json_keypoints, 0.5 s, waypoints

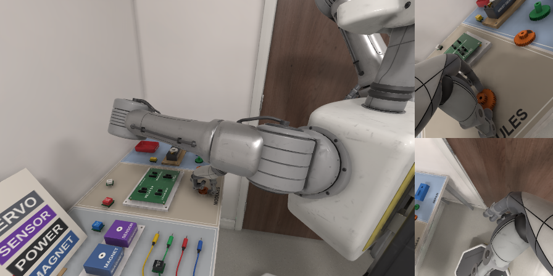R 236 -334 388, -3 74 -67, 70 -46 -55, 104, tips 9 -10 133, 25 112 135, 7 113 135, -11 113 131. L 431 194 3, 2 1 -100, -80 -60 -2, 20, tips 16 -25 121, 17 -76 123, 7 -47 74, -11 -44 66. Base. Camera -97 487 534, 78 -45 -44, -49 -87 3
{"right": {"points": [239.5, -423.7, 468.0, 192.8, -305.7, 421.8, 279.0, -363.0, 354.0], "thumb": [8.7, -10.1, 133.0], "index": [24.9, 112.4, 134.9], "middle": [6.5, 112.7, 135.3], "ring": [-11.4, 113.2, 131.3]}, "left": {"points": [429.0, 192.5, 122.8, 414.9, 181.8, 2.4, 447.0, 206.1, 3.2], "thumb": [15.5, -25.0, 121.4], "index": [17.4, -75.7, 122.8], "middle": [6.6, -47.0, 74.5], "ring": [-10.7, -43.7, 66.3]}, "base": [0.0, 0.0, 0.000]}

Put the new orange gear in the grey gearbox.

{"right": {"points": [240.2, -423.4, 468.0, 193.5, -305.4, 421.8, 279.6, -362.8, 354.0], "thumb": [8.8, -9.9, 133.1], "index": [24.9, 112.2, 134.9], "middle": [6.5, 112.7, 135.4], "ring": [-11.4, 113.0, 131.4]}, "left": {"points": [429.8, 193.2, 130.1, 421.3, 187.0, 9.9, 441.5, 202.3, 10.4], "thumb": [15.5, -28.6, 121.6], "index": [18.1, -71.6, 122.3], "middle": [6.6, -48.0, 69.7], "ring": [-10.7, -45.0, 62.3]}}
